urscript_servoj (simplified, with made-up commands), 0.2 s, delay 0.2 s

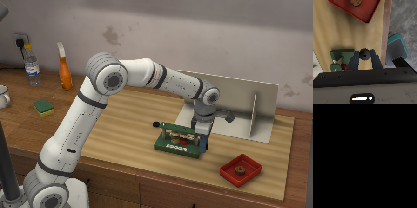R joints -17 29 93 0 57 -135, 597 162 122, 0 1 -100, -47 -88 -1, 28. Torso joints 518. Base. Camera 230 -961 1077, 15 82 -55, 98 -19 -2
servoj([-0.2927, 0.5029, 1.6295, 0.0045, 1.0030, -2.3581])
rq_move(190)
set_torso([0.518])
set_base([0.000, 0.000, 0.0000])

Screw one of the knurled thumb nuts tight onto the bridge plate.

servoj([-0.4217, 0.5481, 1.4688, 0.0032, 1.1292, -2.7102])
rq_move(201)
set_base([0.000, 0.000, -0.0002])
